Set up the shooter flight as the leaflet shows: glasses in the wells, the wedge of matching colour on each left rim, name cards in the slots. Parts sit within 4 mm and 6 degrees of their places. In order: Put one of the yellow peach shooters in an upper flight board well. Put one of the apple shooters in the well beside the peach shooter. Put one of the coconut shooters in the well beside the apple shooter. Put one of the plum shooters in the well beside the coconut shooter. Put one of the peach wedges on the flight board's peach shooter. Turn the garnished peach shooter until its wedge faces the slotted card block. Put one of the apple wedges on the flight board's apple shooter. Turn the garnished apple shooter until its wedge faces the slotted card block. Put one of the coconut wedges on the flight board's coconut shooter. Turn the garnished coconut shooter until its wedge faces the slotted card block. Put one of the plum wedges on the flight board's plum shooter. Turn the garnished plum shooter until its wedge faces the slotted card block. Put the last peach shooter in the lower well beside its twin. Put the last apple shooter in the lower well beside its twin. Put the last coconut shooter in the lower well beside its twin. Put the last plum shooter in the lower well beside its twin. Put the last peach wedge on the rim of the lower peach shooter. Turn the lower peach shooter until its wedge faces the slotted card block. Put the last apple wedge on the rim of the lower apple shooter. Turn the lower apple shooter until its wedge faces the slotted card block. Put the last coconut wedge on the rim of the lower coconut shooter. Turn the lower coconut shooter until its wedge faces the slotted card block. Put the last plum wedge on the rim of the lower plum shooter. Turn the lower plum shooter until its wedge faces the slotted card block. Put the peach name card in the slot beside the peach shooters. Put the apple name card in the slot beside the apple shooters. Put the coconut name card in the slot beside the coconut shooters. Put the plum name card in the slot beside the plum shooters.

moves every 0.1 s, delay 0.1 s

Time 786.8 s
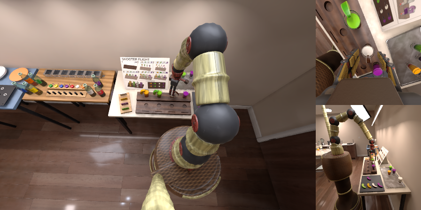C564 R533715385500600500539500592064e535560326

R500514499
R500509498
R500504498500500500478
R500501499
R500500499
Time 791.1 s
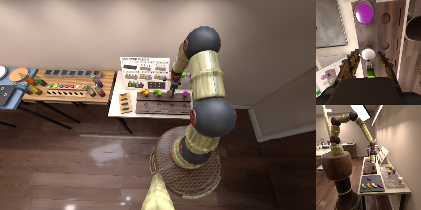C564 R532722385500600499492499400060e535564330

R502471498501501501526
R513468494504505504500
R527475489506508507500
R542486485509512511500
R552498483511515514500
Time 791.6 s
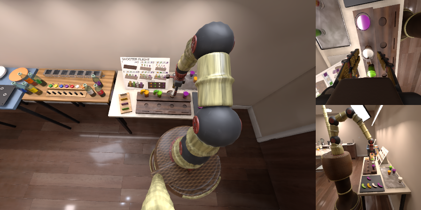C564 R540709383492599507483505402067e545554317

R554507482512516515500
R551511484513517515500
R549515483513518516500
R551518482514519517500
R553521482515520517500e544537484
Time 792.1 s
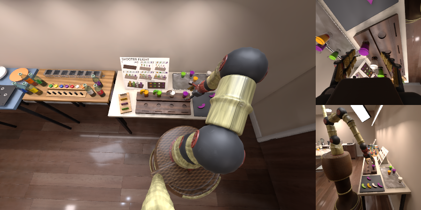C564 R567715375469588536450517415086e563568301

R554523482515520517500
R553525483514518515500
R548526484512515513500
R535526487509511509500
R519524492505507505500e531529502
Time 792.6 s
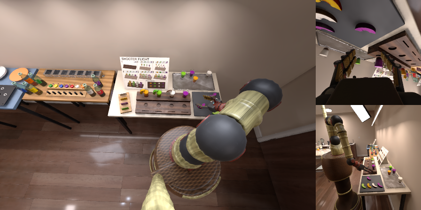C564 R595728366463565567421515441086e588590295

R506519496502504502500e523517507
R500512499e514510507
R498506499e506505504
R499501499e503501502
Re501501501
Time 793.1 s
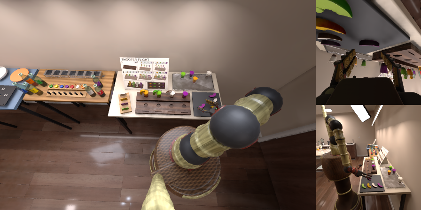C564 R598737365464561571418515445086e595596298

hold
hold
hold
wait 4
R499499498
R499501498
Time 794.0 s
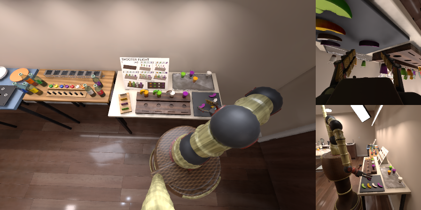C564 R598737365464561570418515445086e594596298

R499503497500501501500
R499504497
R499504498
R499503499
R499503499
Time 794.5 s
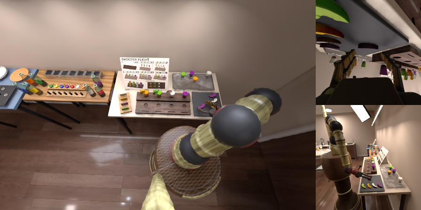C564 R598740365464561571417514446086e595599298

R499503499
R499503499
R500503499
R500503499
hold
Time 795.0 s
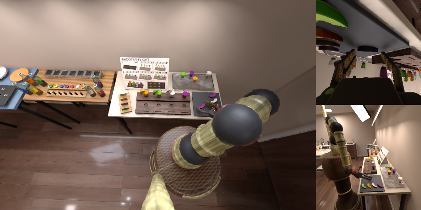C564 R598743365464561571417514446086e596601299

hold
R499499498500500500473
hold
hold
hold
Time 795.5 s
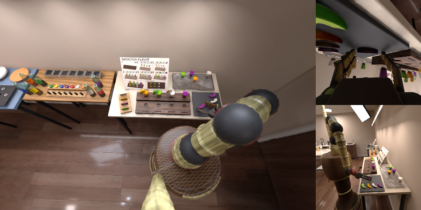C564 R598743365464561571417514446086e596601299

hold
hold
hold
hold
hold
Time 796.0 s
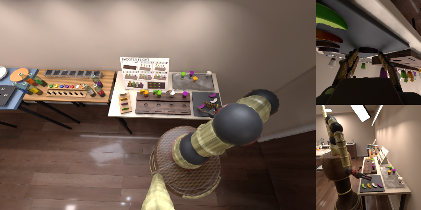C564 R598743365464561571417514446066e596601299

hold
hold
hold
R498488500502498497500
R496476501504494493497
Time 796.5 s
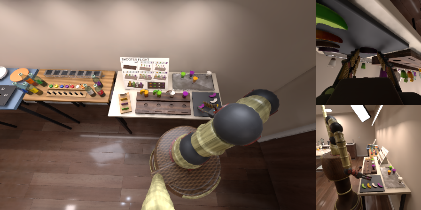C564 R598743364464561571417514446060e595600298

R490470503509487486496
R483470505515480479508
R480472507518476475500
R480474508518475473500
R480477508519474473500
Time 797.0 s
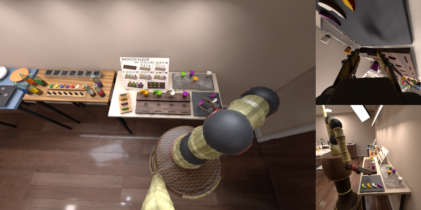C564 R591728368462557573450554432060e584591295

R480478507519474473500
R480479507519474473500
R479479508519474473500
R477480509519474473500
R476480509518475473500
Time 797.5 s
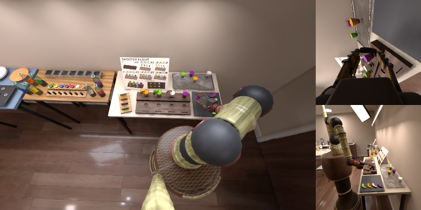C564 R580717373456553572519584450060e575586294

R475482509517477475500
R475487508515480479500
R482501505510486487500
R491513502505493493500
R498515500
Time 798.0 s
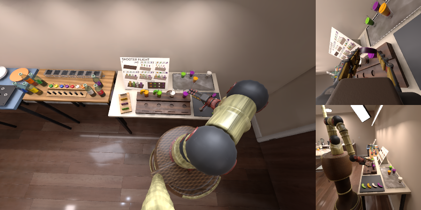C564 R569713378450553569562577486060e572584297

R500510499501500499500
Re527491528
Re525488526
R499498498
hold
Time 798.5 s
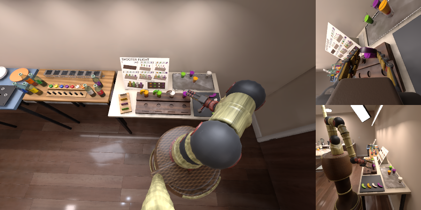C564 R568717377451552569564576488060e572586298

hold
hold
hold
hold
hold
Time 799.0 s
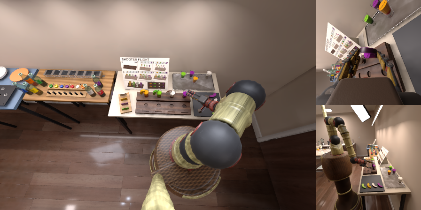C564 R568717377451552569564576488060e573586298

hold
R499500498499499499500
R499501497497499498500
R498502497
R498502498
R498502499
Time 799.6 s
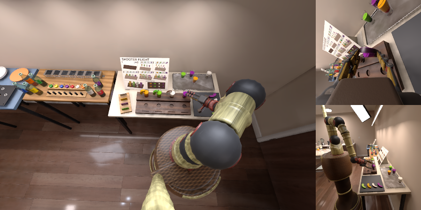C564 R568719377451555568565575486060e572586298

R499501499
R498501499
R498501499
R497500499
R498500499
